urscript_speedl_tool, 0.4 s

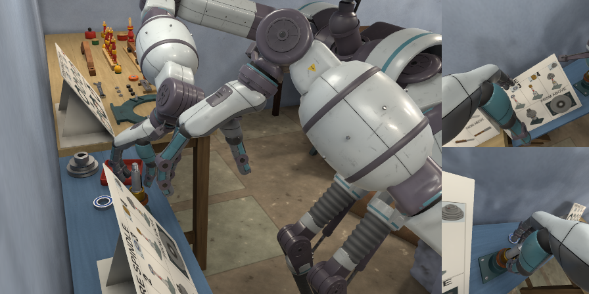R -190 553 835, 0 100 1, -92 -1 39, 47, tips 21 24 153, 34 92 155, 9 92 155. L -11 370 576, 0 100 0, 92 0 39, 119, tips 22 14 152, 30 -130 154, 6 -130 154. Base. Camera 703, 2 48 88, 100 -4 0

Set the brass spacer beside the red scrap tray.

speedl(in_tool([0.001, -0.001, 0.070, 0.00, 0.00, 0.00]), a=5) # right
rq_move(163) # right
set_thumb([0.000, 0.007, 0.000]) # right
set_index([0.000, -0.010, 0.000]) # right
set_middle([0.000, -0.007, 0.001]) # right
speedl(in_tool([0.000, 0.000, 0.000, 0.00, 0.00, 0.00]), a=5) # left
rq_move(0) # left
set_thumb([0.000, 0.000, 0.000]) # left
set_index([0.000, 0.000, 0.000]) # left
set_middle([0.000, 0.000, 0.000]) # left
set_base([0.000, 0.000, 0.000])
